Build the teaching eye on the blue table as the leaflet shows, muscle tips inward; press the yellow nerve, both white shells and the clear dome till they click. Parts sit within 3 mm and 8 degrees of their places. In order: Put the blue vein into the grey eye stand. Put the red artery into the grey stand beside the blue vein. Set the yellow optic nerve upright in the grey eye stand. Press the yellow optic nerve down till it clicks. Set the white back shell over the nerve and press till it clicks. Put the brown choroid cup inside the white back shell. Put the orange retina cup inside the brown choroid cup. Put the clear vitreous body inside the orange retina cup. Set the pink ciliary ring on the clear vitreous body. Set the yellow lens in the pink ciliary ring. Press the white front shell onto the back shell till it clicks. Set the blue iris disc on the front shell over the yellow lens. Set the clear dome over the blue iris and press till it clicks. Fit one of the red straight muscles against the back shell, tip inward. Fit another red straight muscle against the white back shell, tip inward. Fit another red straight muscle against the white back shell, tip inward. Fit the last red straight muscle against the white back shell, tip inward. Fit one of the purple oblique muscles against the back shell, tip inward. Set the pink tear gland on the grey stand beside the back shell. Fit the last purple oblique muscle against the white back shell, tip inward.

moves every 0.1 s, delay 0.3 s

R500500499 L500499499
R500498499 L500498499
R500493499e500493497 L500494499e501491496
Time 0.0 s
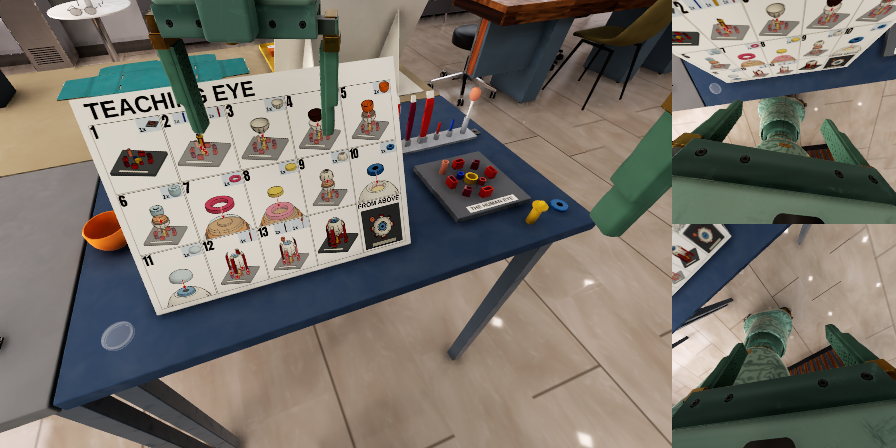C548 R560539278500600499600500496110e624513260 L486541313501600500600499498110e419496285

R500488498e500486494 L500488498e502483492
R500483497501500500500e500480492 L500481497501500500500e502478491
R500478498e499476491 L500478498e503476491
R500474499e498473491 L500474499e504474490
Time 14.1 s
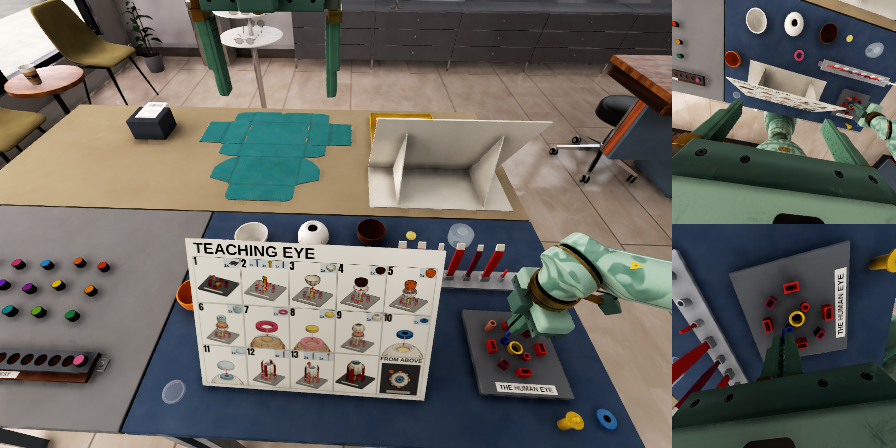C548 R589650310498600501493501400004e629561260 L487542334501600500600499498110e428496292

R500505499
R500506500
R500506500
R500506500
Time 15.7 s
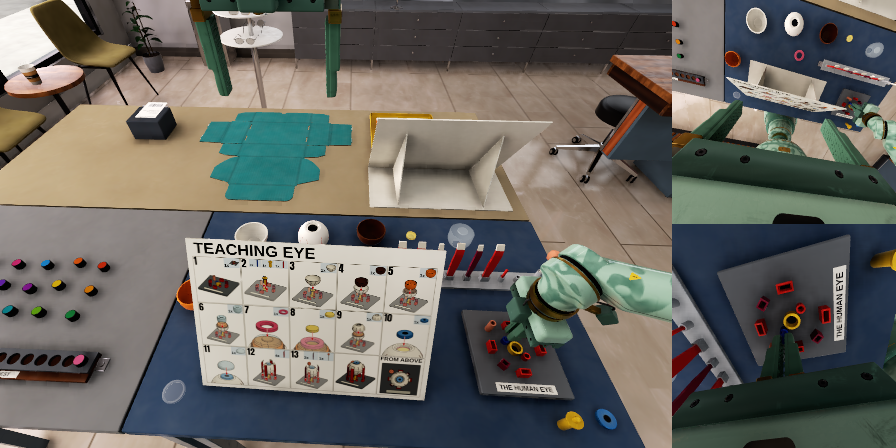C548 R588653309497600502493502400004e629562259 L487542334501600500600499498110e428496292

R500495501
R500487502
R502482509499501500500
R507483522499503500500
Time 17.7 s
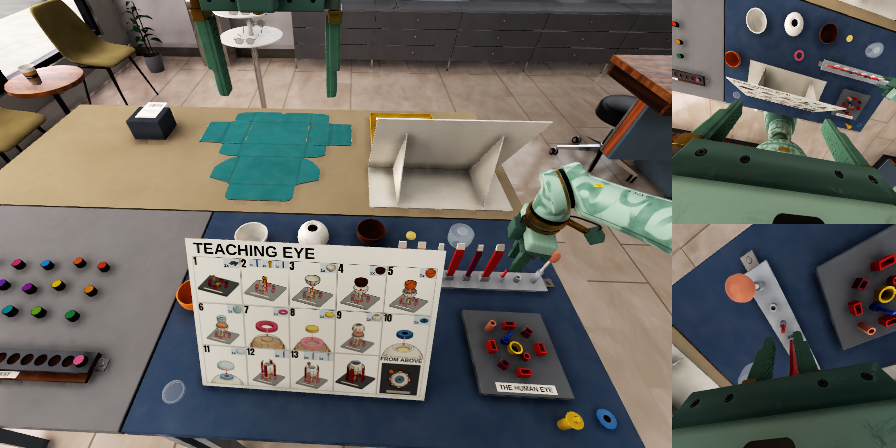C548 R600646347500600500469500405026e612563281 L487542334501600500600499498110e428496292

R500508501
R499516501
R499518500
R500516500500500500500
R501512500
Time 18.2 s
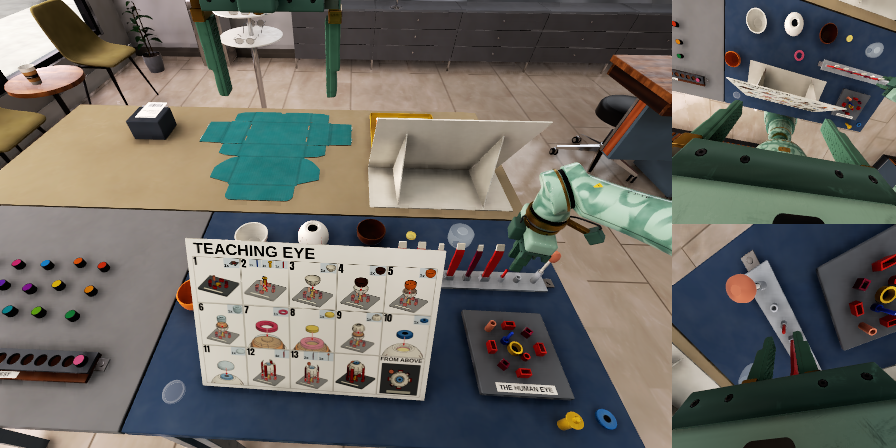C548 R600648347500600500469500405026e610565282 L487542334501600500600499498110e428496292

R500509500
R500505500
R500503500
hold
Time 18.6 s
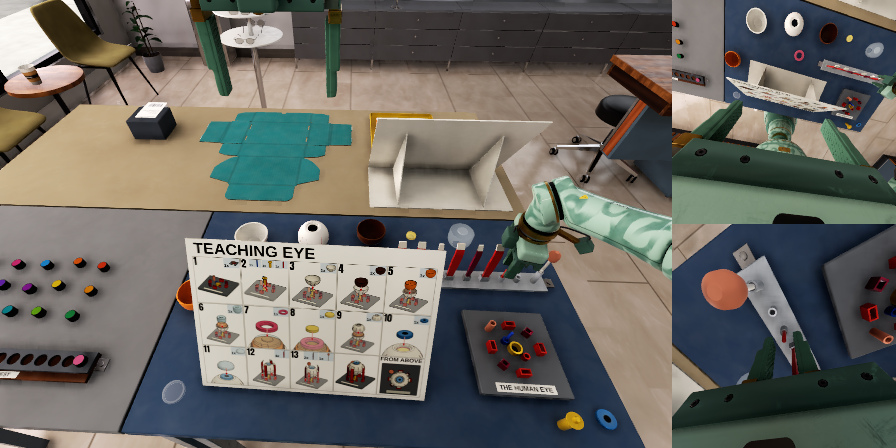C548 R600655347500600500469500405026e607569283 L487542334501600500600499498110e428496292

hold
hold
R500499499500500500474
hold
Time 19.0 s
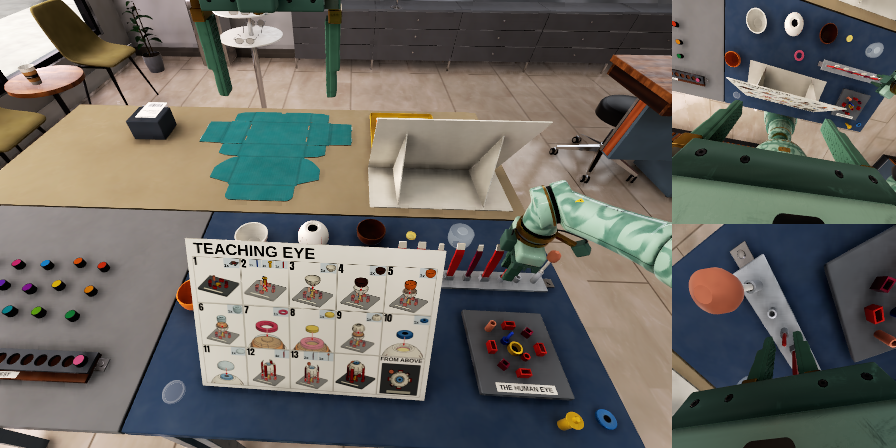C548 R600656347500600500469500405026e606569283 L487542334501600500600499498110e428496292

hold
hold
R499494500
R500483500
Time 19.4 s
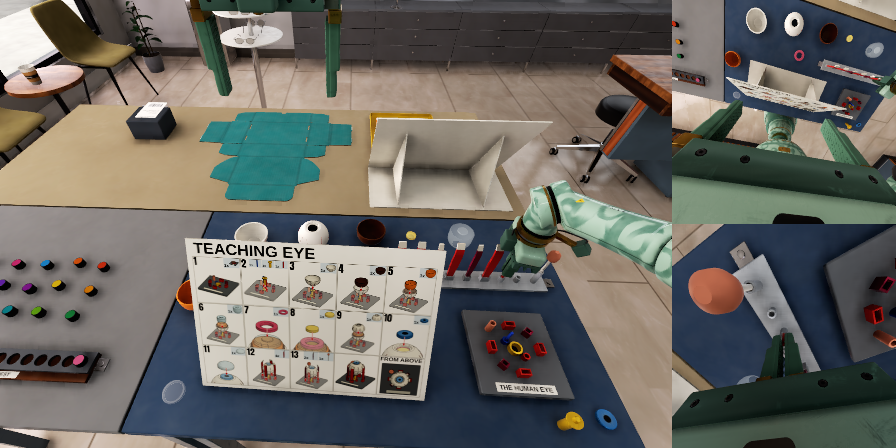C548 R600656347500600500469500405005e607569283 L487542334501600500600499498110e428496292

R499476492
R498474477
R497478461500501500500
R496484450
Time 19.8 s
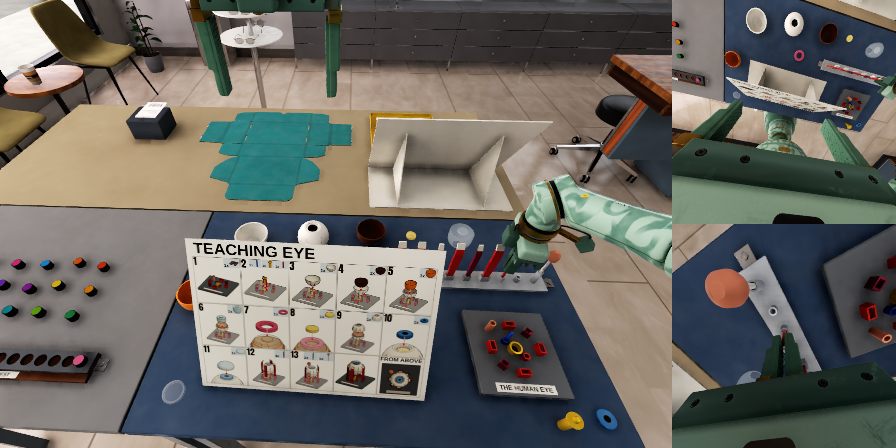C548 R600651347500600500469500405005e608567282 L487542334501600500600499498110e428496292

R495490444499501501500
R495495442499501501500
R495501444
R495507446
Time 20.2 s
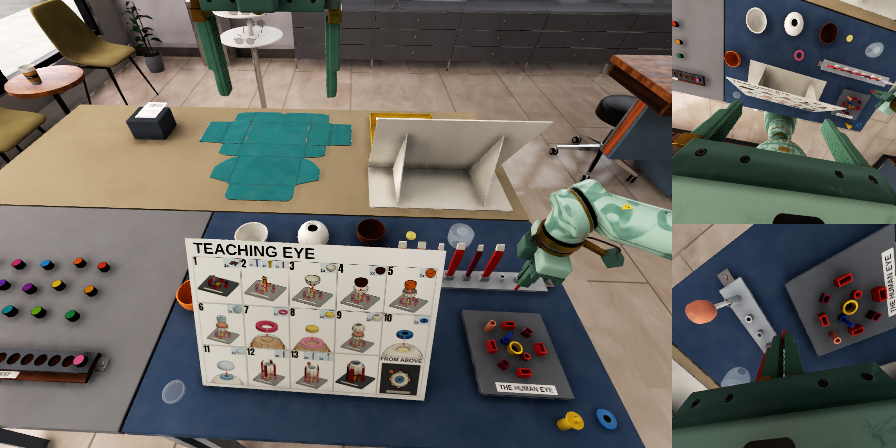C548 R599643330501600501468501405005e623560271 L487542334501600500600499498110e428496292

R496512458499501500500
R498515477
R499514491
R499510497
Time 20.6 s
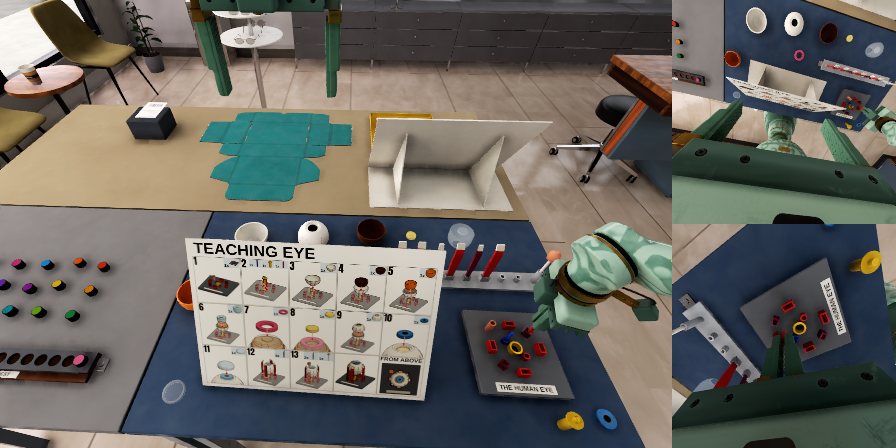C548 R597644307500600501467501405005e633557255 L487542334501600500600499498110e428496292

R499505498
R500501499
hold
hold
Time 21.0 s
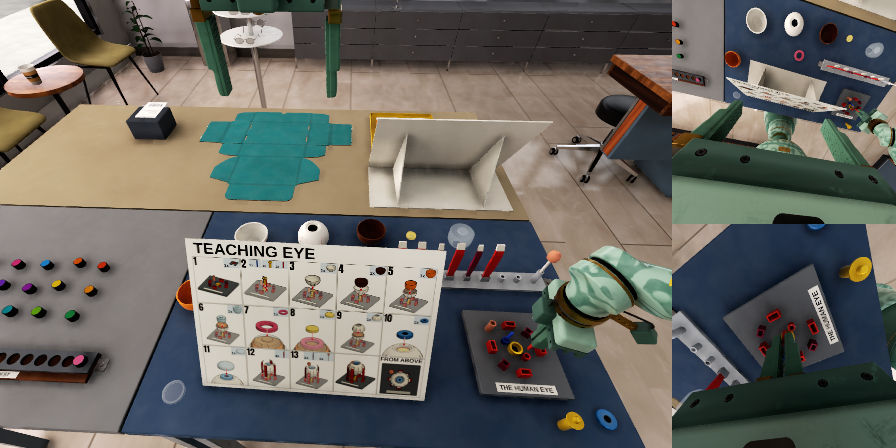C548 R596649303500600500467500406005e633558253 L487542334501600500600499498110e428496292

hold
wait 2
R499500497
R498500495501500499500
R498501495
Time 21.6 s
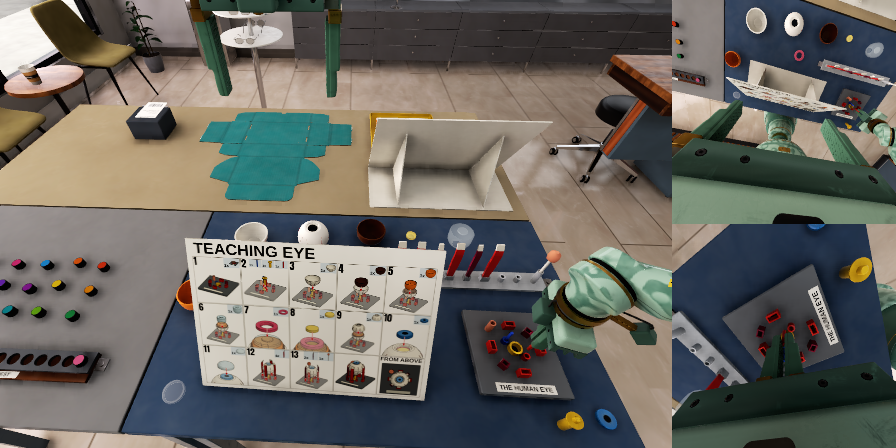C548 R596649303500600500467500406005e633559253 L487542334501600500600499498110e428496292

R498501495501500499500
R498501495
R498502496500500499500
R499504498
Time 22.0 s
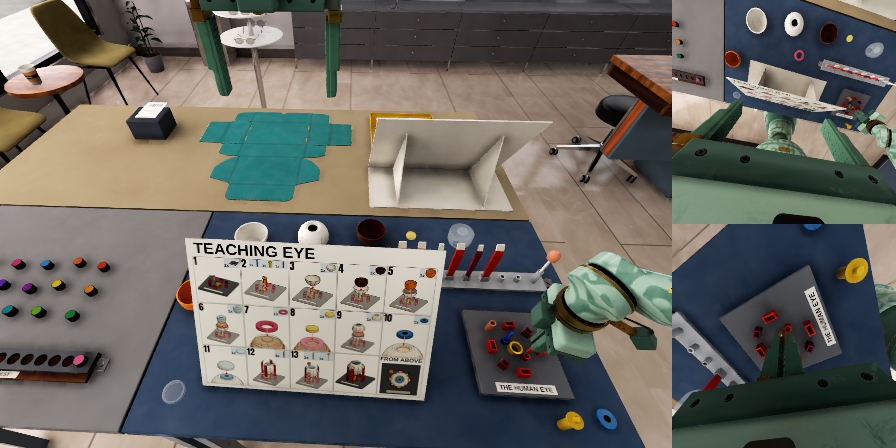C548 R596649302501600501467501406005e633559252 L487542334501600500600499498110e428496292

R500505499
R500505499
R500505500
R500505500
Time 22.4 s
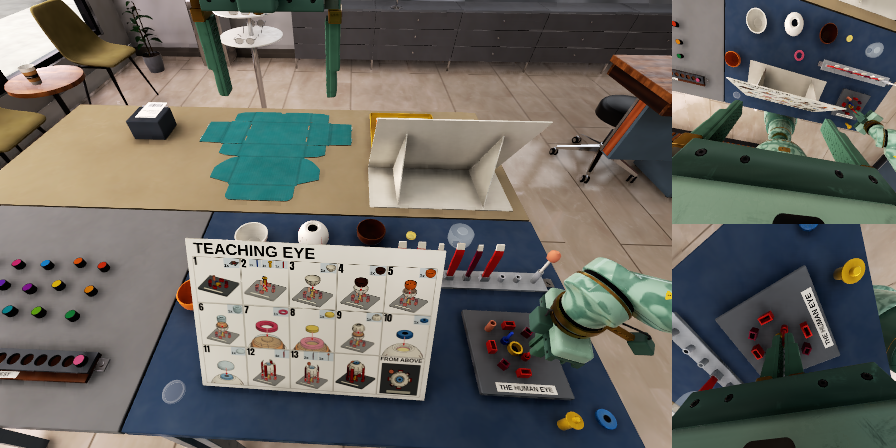C548 R595651301502600501467502406005e633559252 L487542334501600500600499498110e428496292

R500505500
R500506500
R500500500
hold
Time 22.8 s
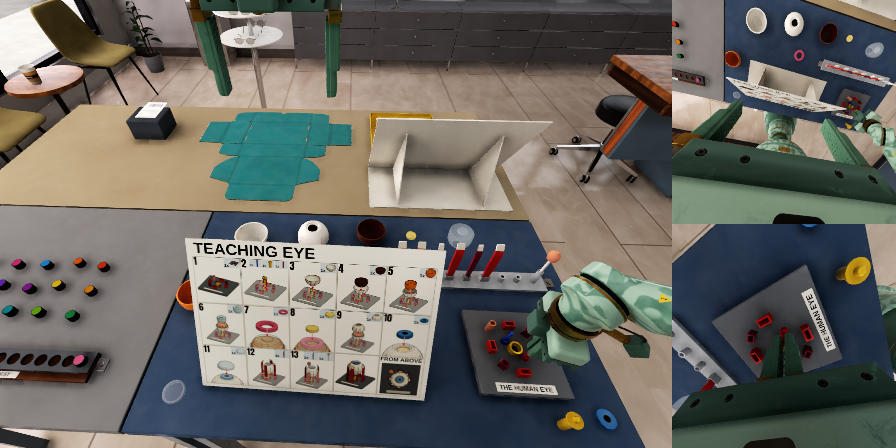C548 R595653301502600501467502406005e633560252 L487542334501600500600499498110e428496292

hold
hold
hold
hold
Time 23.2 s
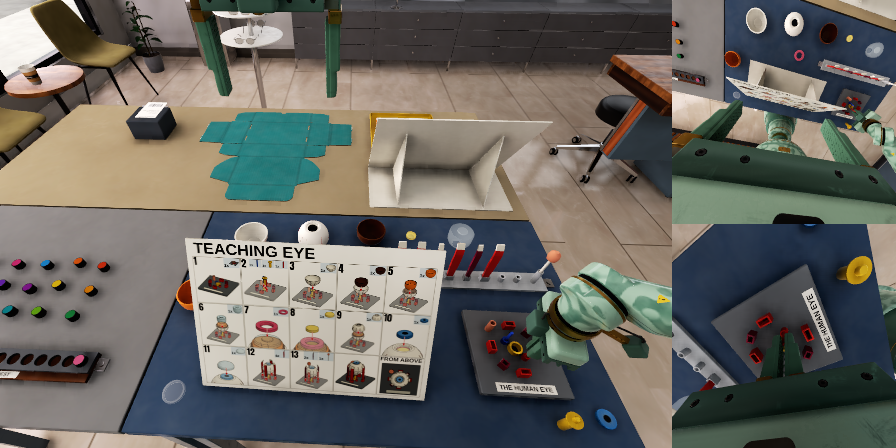C548 R595653301502600501467502406005e633561252 L487542334501600500600499498110e428496292

R500500499500500500540
R500500499500500500540
R500500499500500500540
R500499500500500500511
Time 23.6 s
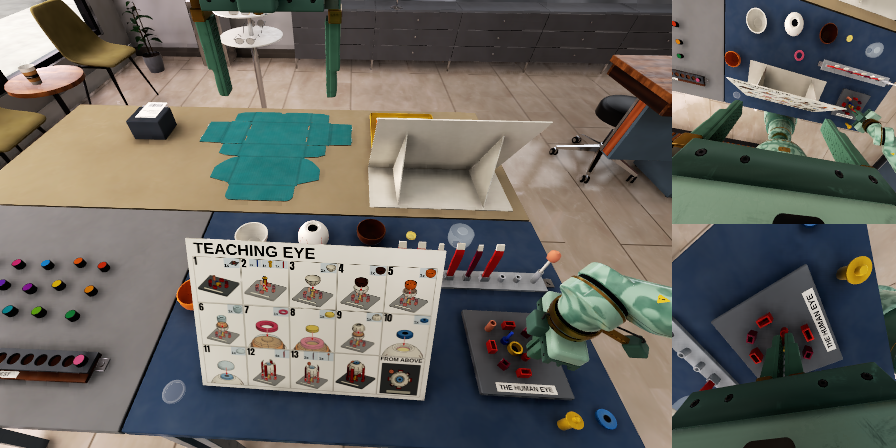C548 R595653301502600501467502406005e633561253 L487542334501600500600499498110e428496292

hold
R500494499
R500486498
R502481489500501500500
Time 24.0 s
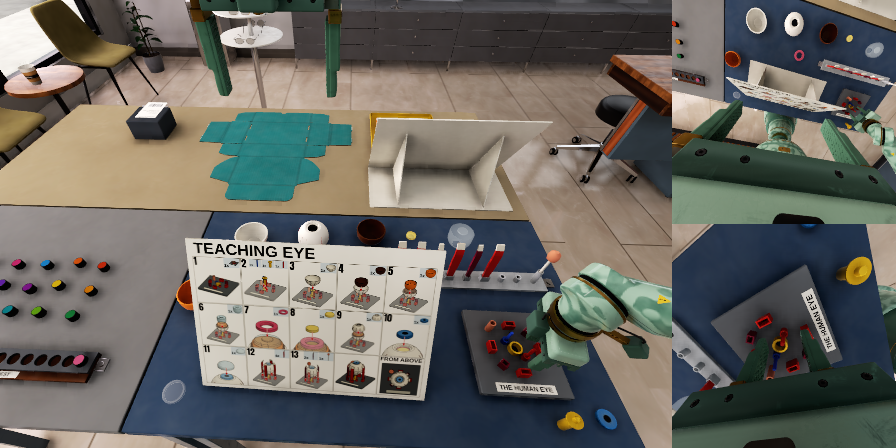C548 R595653301502600501467502406046e633561252 L487542334501600500600499498110e428496292

R506482475499502501500
R509485463499503501500
R510488456499505502500
R510492454499505502500
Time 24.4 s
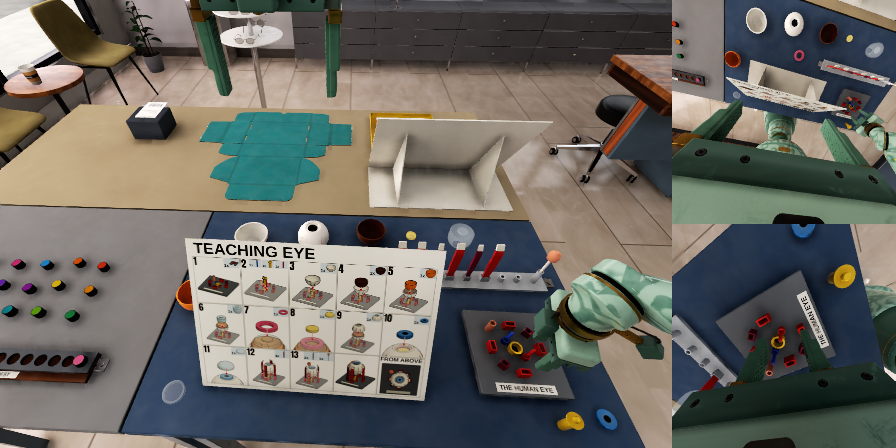C548 R596647297502600501466502406046e634558250 L487542334501600500600499498110e428496292

R510495456499504501500
R508500468500503500500
R504507483
R501509493
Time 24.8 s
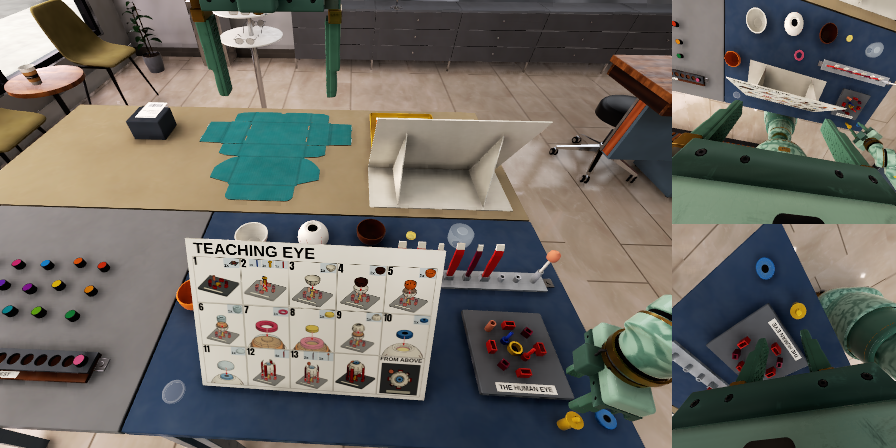C548 R600643279500600500460500408046e639550235 L487542334501600500600499498110e428496292

R500506498
R501503499
hold
hold
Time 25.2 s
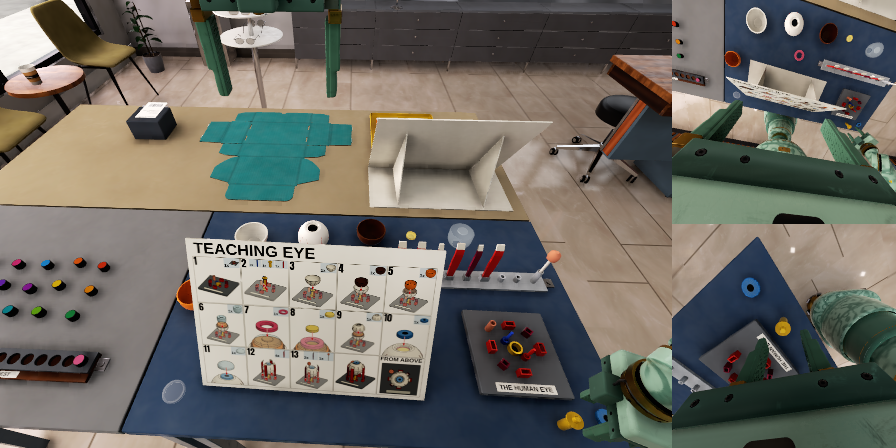C548 R602645272500600500458500409046e640547229 L487542334501600500600499498110e428496292

R499499500
hold
hold
R500501500
R501509500
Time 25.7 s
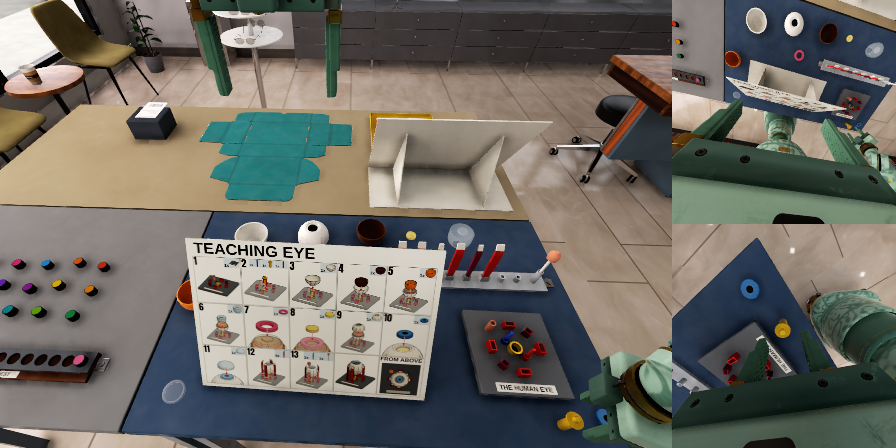C548 R602646272500600500458500409046e640547230 L487542334501600500600499498110e428496292

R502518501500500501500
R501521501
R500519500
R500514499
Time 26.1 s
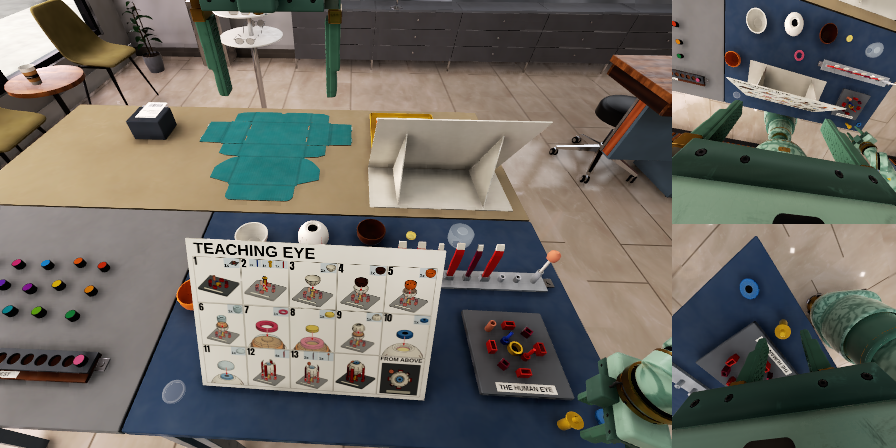C548 R602648273500600500458500409046e640548231 L487542334501600500600499498110e428496292

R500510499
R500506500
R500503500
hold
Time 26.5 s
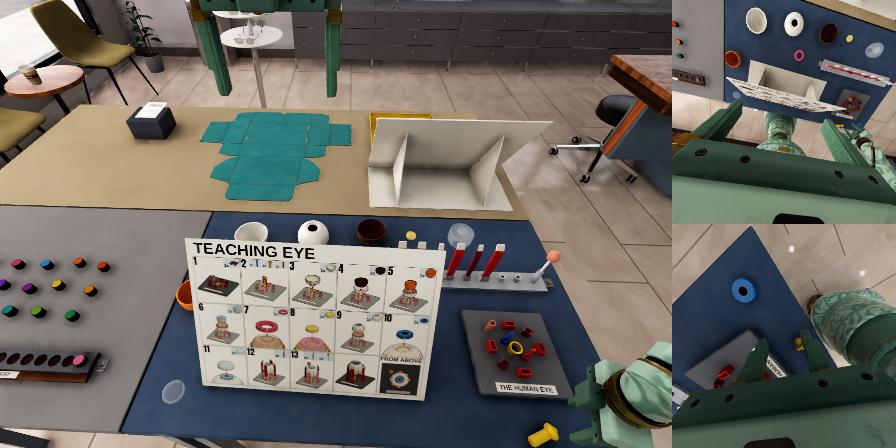C548 R602656273499600500458500409046e639552234 L487542334501600500600499498110e428496292

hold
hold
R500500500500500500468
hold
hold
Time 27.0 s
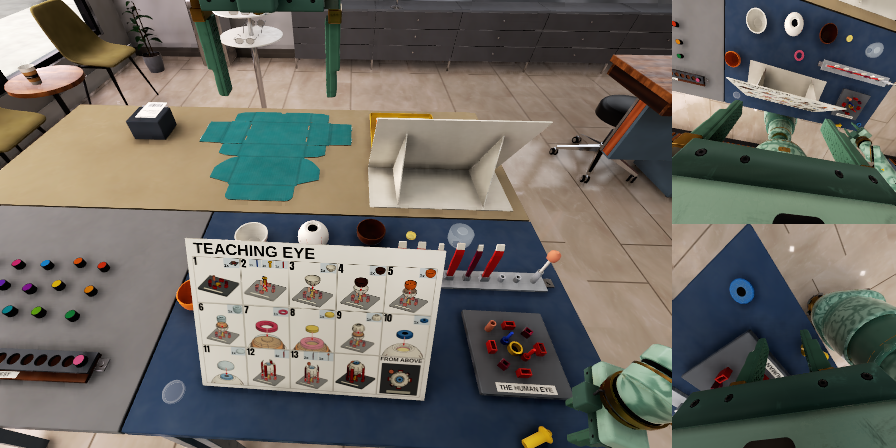C548 R602657273499600500458500409046e639553234 L487542334501600500600499498110e428496292

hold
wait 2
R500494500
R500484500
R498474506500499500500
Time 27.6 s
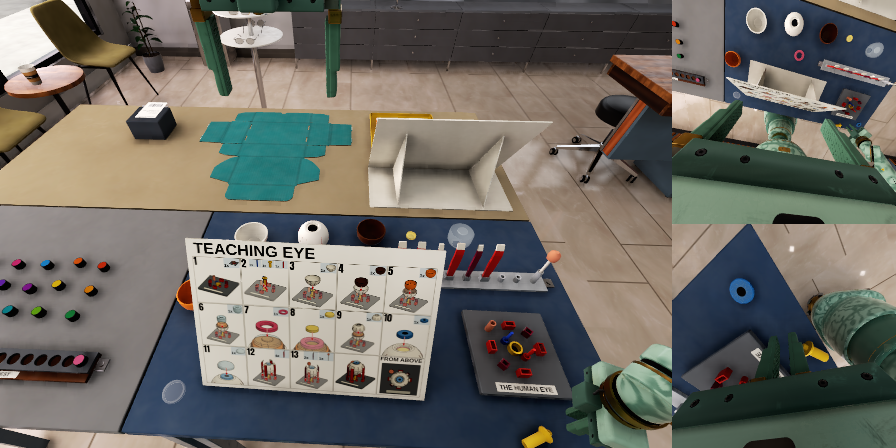C548 R602657273499600500458500409014e639553235 L487542334501600500600499498110e428496292

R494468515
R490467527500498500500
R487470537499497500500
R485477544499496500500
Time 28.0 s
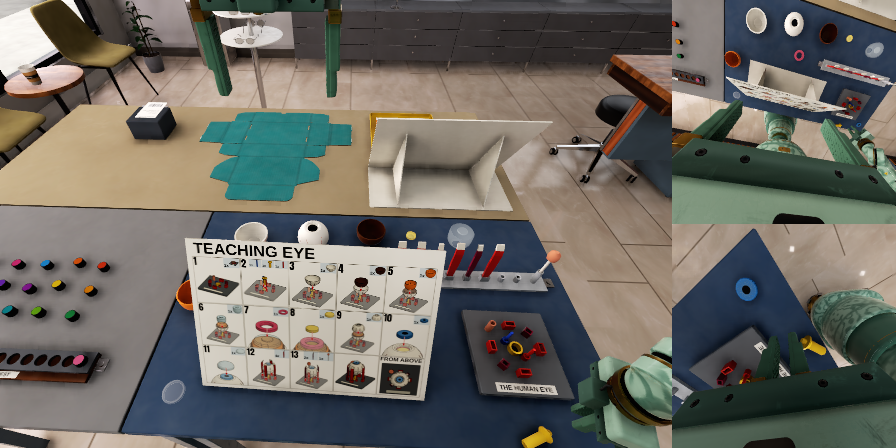C548 R602651274500600500459500409014e640550233 L487542334501600500600499498110e428496292

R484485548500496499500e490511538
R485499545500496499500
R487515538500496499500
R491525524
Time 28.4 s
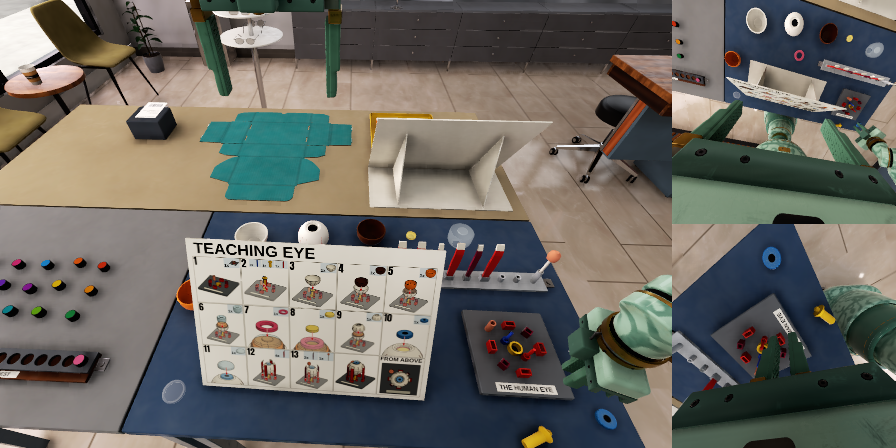C548 R597639288499600500463499407014e639551239 L487542334501600500600499498110e428496292

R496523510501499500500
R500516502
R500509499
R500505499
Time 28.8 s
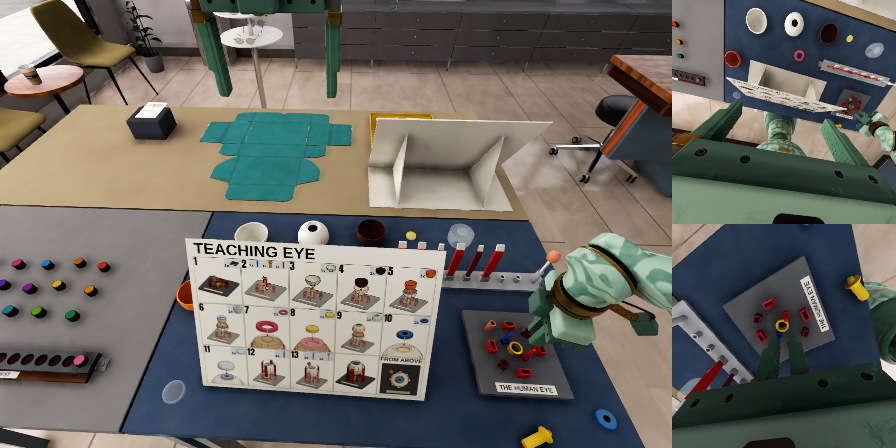C548 R592644304500600499467499405014e633558254 L487542334501600500600499498110e428496292

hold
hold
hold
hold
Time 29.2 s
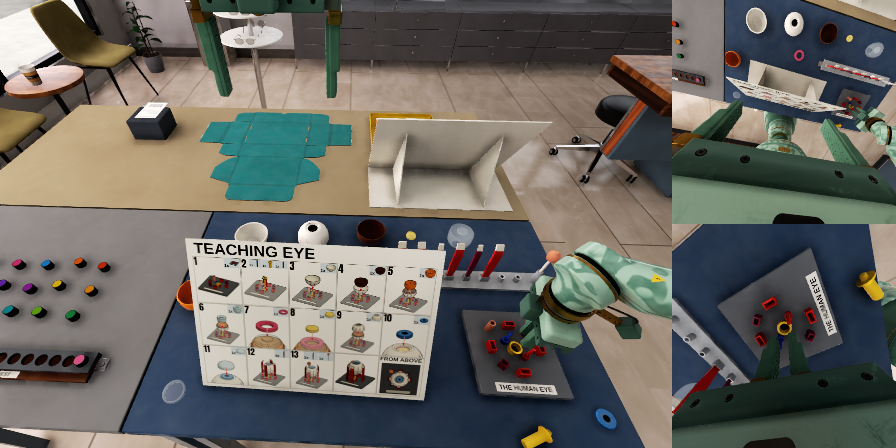C548 R592649305500600500468500405014e632561255 L487542334501600500600499498110e428496292

hold
R500499500500500500540
R500499500500500500540
R500500500500500500540
R500500499500500500516
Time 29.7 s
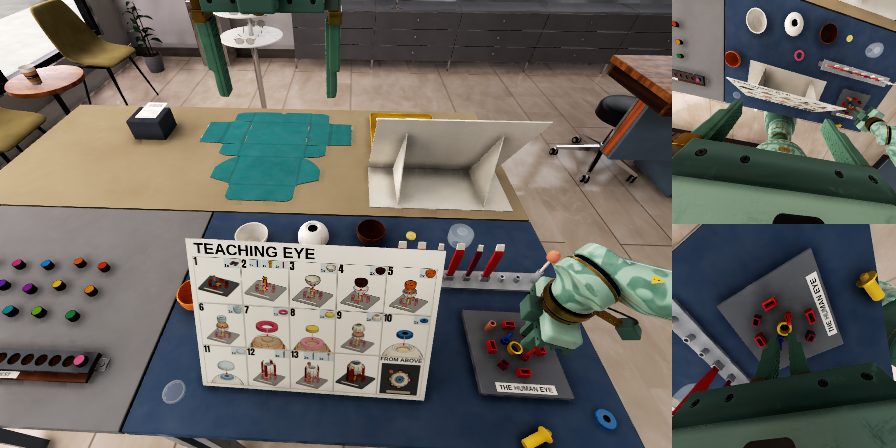C548 R592649305500600500468500405015e632561255 L487542334501600500600499498110e428496292

hold
hold
hold
hold
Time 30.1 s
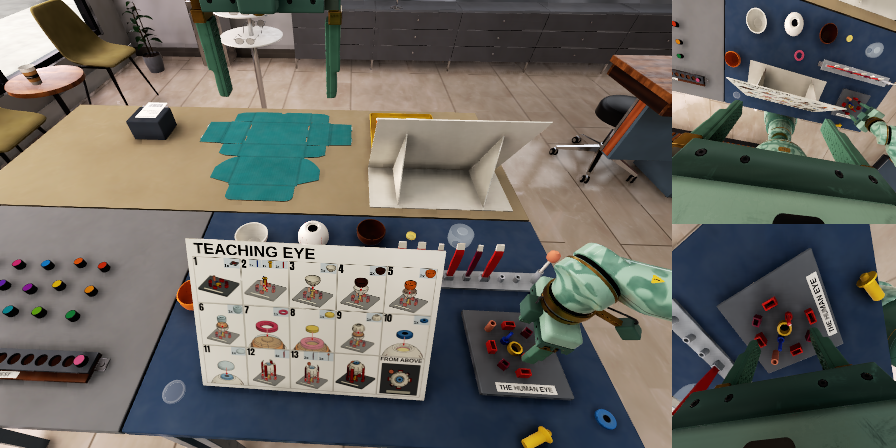C548 R592649305500600500468500405070e632561255 L487542334501600500600499498110e428496292

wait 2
R501495493499508498474
R502491485498518496500
R502491480497528493500
R503494477495534492500
R503496477493538492500
R502497478492539493500
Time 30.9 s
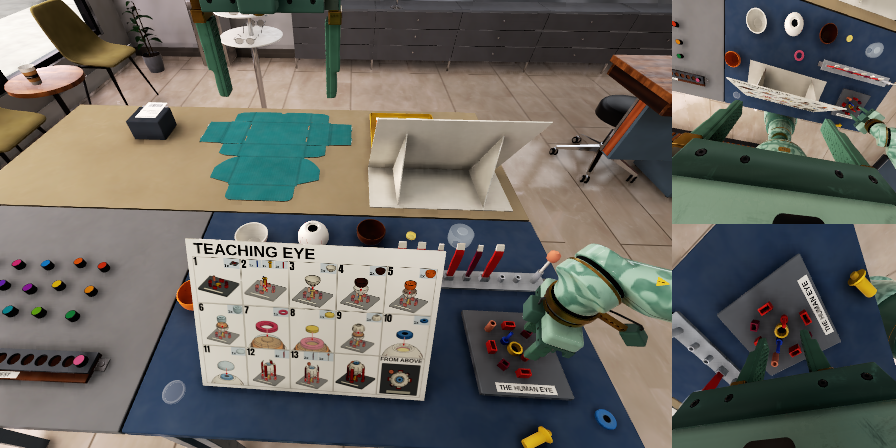C548 R592647302503600498456499410044e632560254 L487542334501600500600499498110e428496292

R501498479491539494500
R500499479490540496500
R499499479489540497500
R498499480489539499500
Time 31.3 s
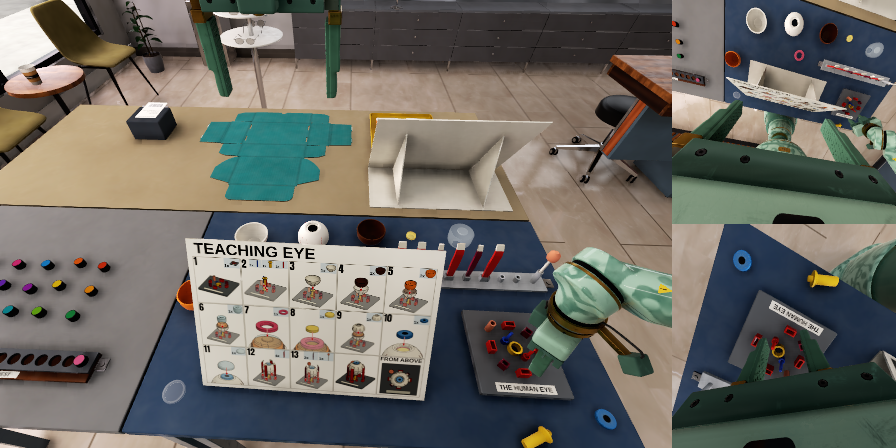C548 R593645292510598484416500445044e633560253 L487542334501600500600499498110e428496292

R497500481489539501500
R497501481489539502500
R497501481490539503500
R496501482491539505500
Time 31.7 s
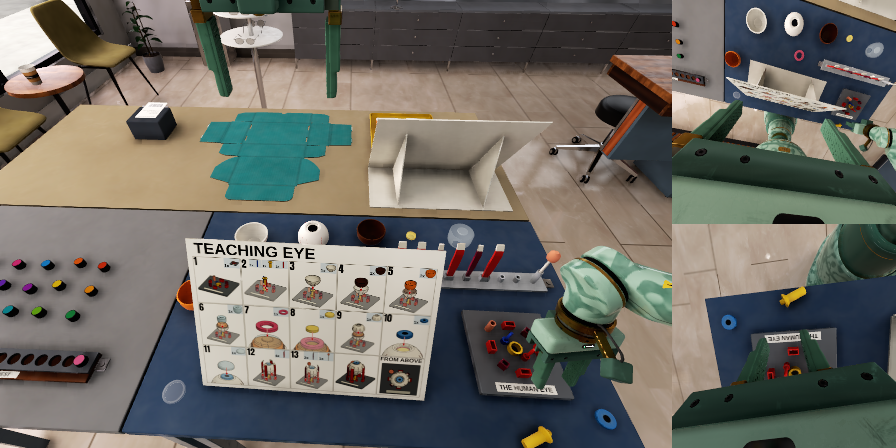C548 R593644284499594466400500501044e633562251 L487542334501600500600499498110e428496292

R496502482492539507500
R496504482492539508500
R496507483494537509500
R497510485496533509500
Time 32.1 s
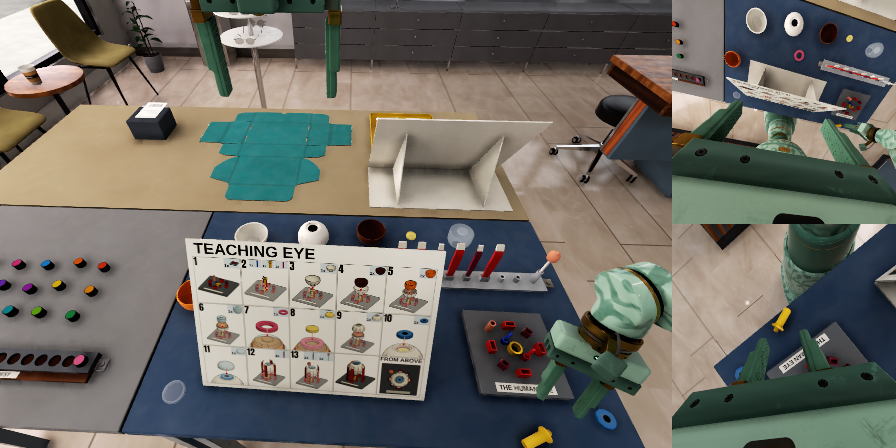C548 R591645276472587459417500556044e636561243 L487542334501600500600499498110e428496292

R499513490497522506500
R500515495499510502500
R499511498500503501500
R499506499
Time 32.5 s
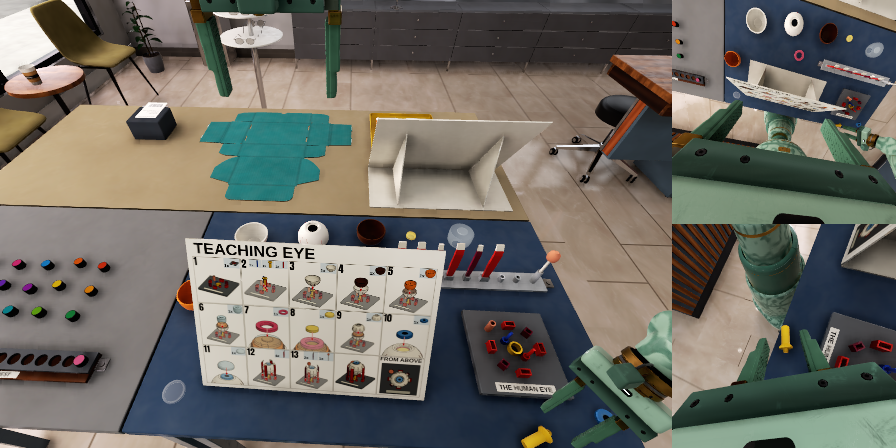C548 R590648269443578474458500591044e639556233 L487542334501600500600499498110e428496292

hold
hold
hold
hold
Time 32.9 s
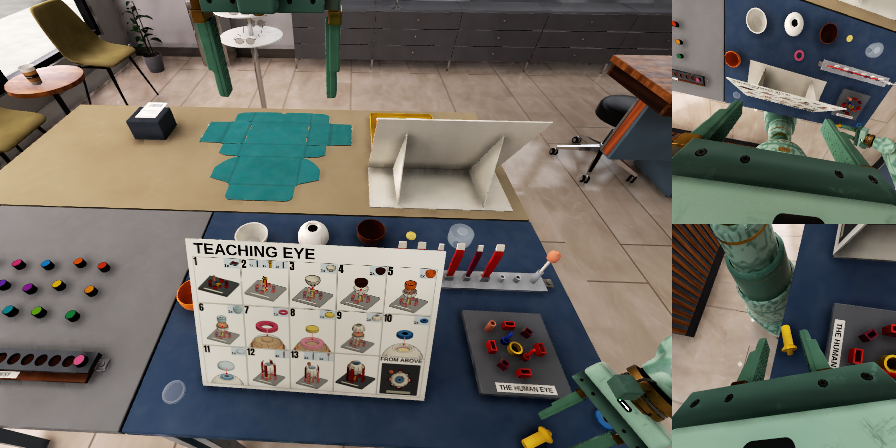C548 R590653268439576479467500595044e638558233 L487542334501600500600499498110e428496292

hold
R497508500e499503505
R495515501
R496518502
R499516500
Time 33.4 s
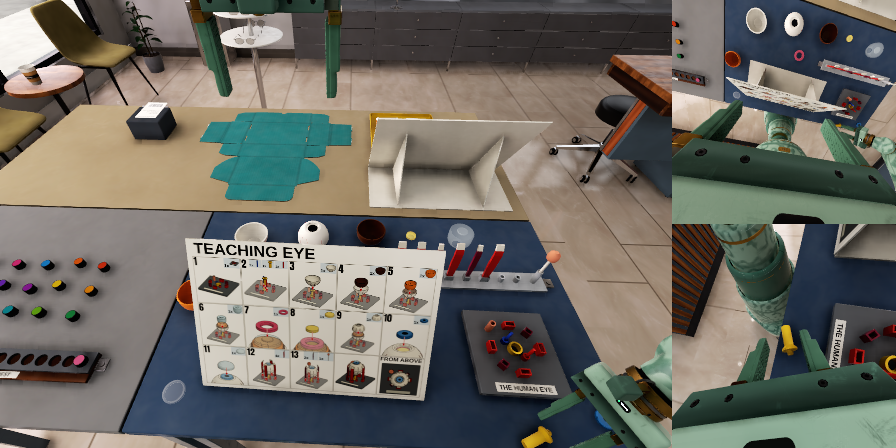C548 R590653268439577479467500594044e638558233 L487542334501600500600499498110e428496292

R500514499
R500511499
hold
R500502500
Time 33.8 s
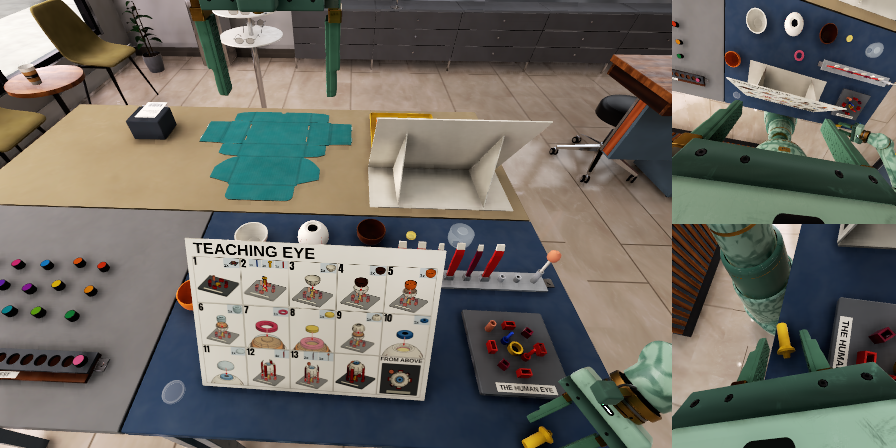C548 R589660268439576479467500594044e637563236 L487542334501600500600499498110e428496292

R500500500
hold
hold
R500499500500499499500
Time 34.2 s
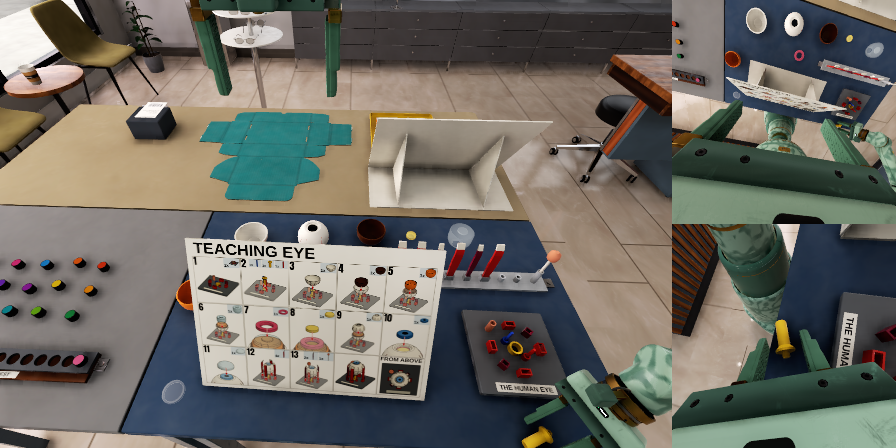C548 R588662268439576479467500594044e636565236 L487542334501600500600499498110e428496292

hold
R500502500
R500505500
R500505500
R500505500
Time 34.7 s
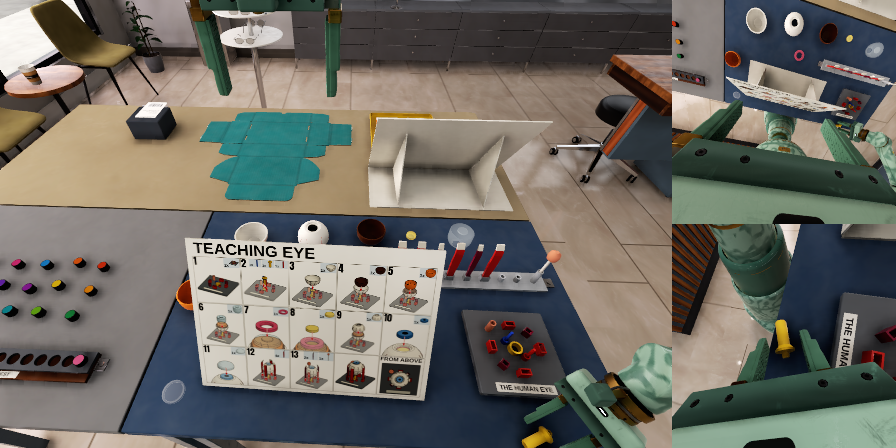C548 R589662268440577478466500594044e636565237 L487542334501600500600499498110e428496292

R500500500
hold
hold
hold
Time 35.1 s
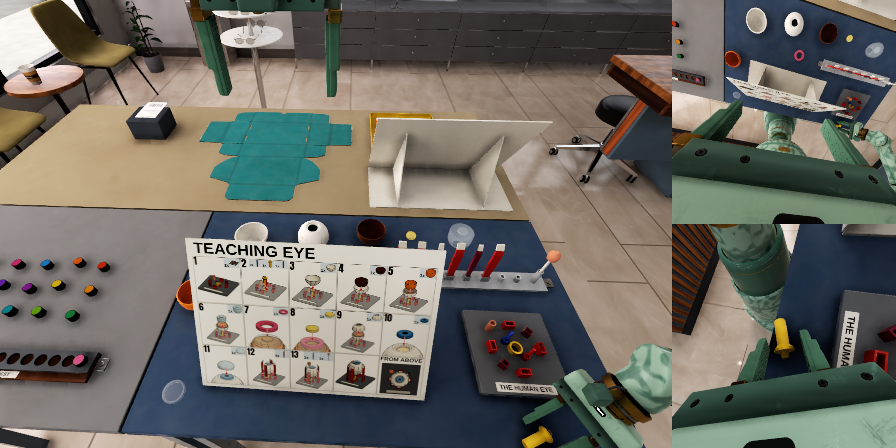C548 R589664269440577478466501594044e636566237 L487542334501600500600499498110e428496292

hold
hold
hold
R500499499
hold
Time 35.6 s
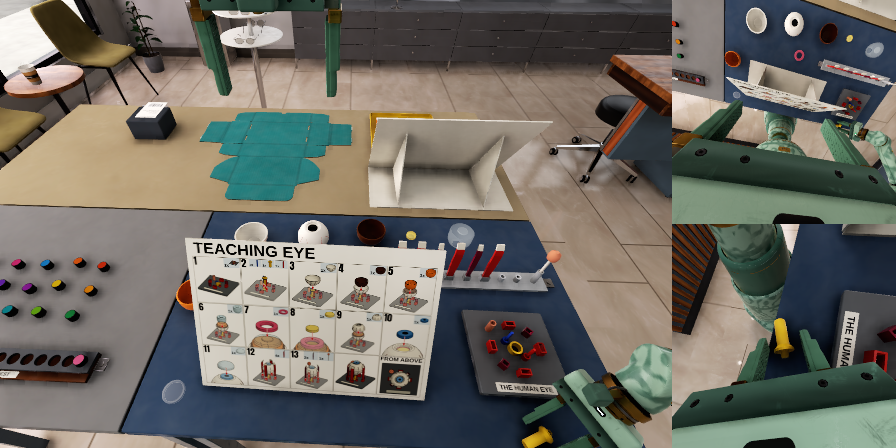C548 R589664269440577478466500594044e635566237 L487542334501600500600499498110e428496292

hold
R500500500
hold
R500500500500500500473
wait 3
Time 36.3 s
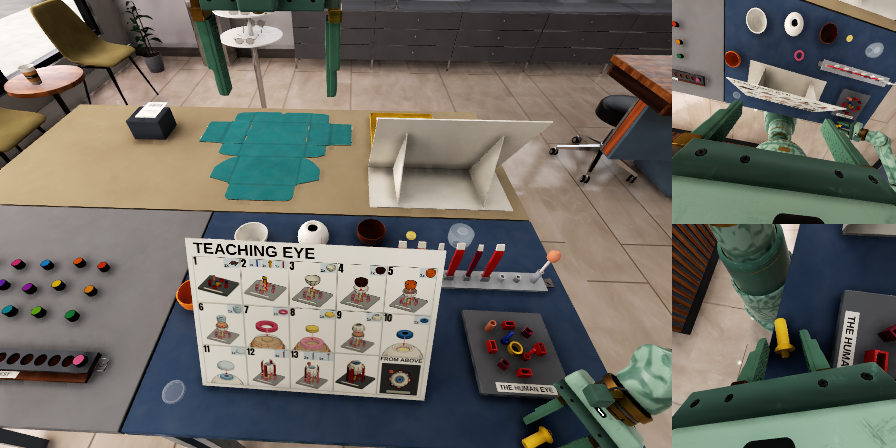C548 R589663268440577478466500594044e635565237 L487542334501600500600499498110e428496292

hold
R500499500500500500491
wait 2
R499498499
R500490499
R500480501501499499500
R501473506502492496500
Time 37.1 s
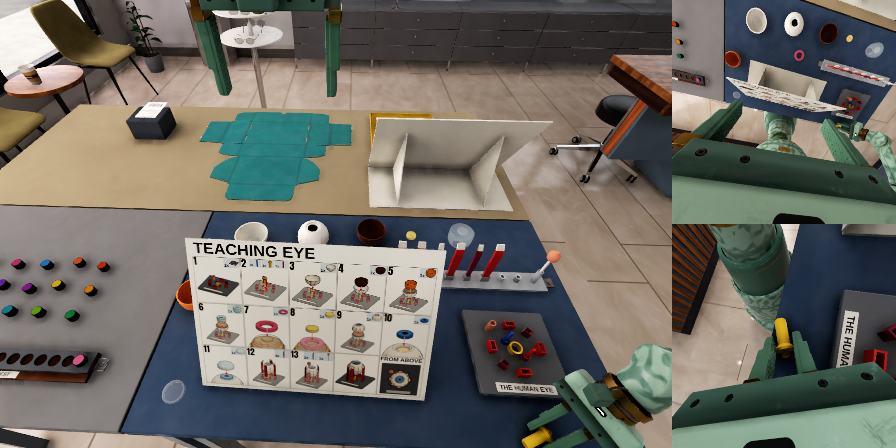C548 R589663269440577478466500594024e635565237 L487542334501600500600499498110e428496292

R503472511504483491500
R506474514507477487500
R506477515509474486500
R506480515511473486500
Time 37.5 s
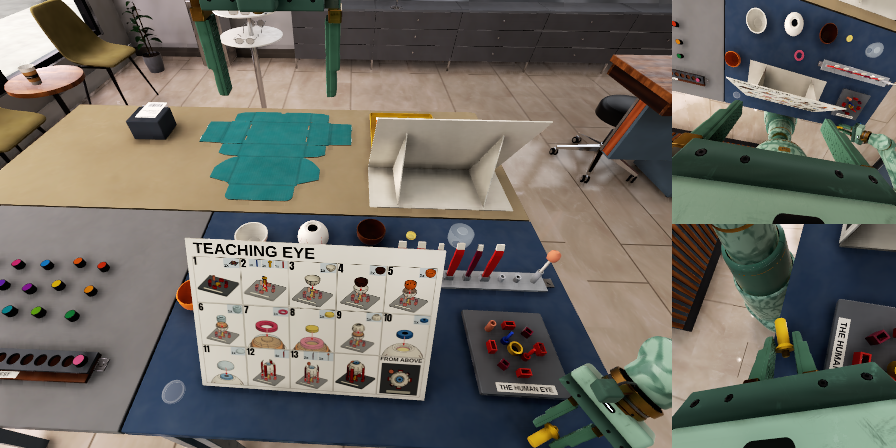C548 R589656270443579477462500593024e637561236 L487542334501600500600499498110e428496292

R506482516513472487500
R505483516514472488500
R504484516515473489500
R504485516516473491500
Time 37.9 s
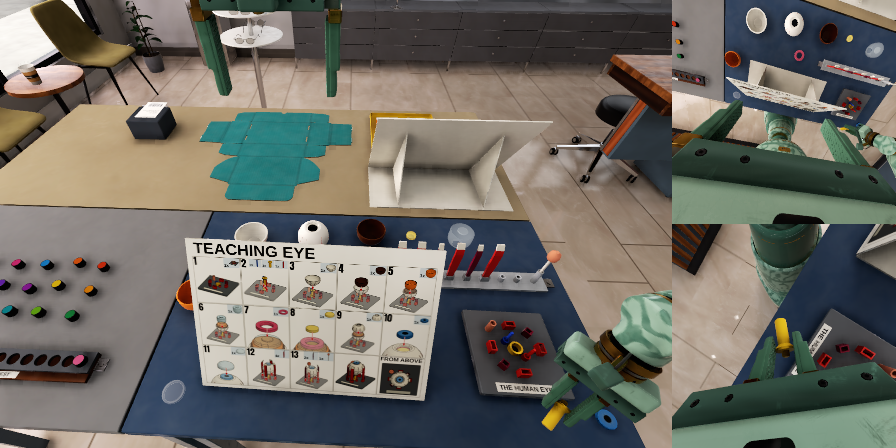C548 R591646275470591472431500573024e638557238 L487542334501600500600499498110e428496292

R504486517517472493500
R503486518517472495500
R501486519517473497500
R501487520518473499500
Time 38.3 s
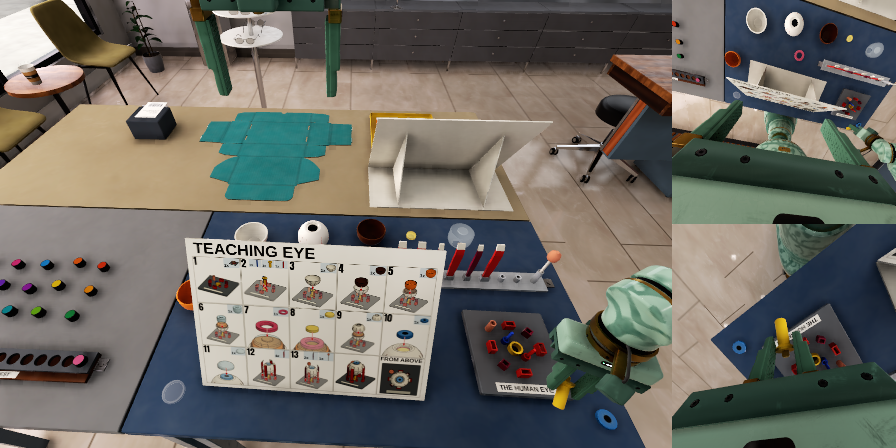C548 R593640282494599486408500539024e638554239 L487542334501600500600499498110e428496292

R500488520518472501500
R499490521518472503500
R498494522518473505500
R498501521517473506500
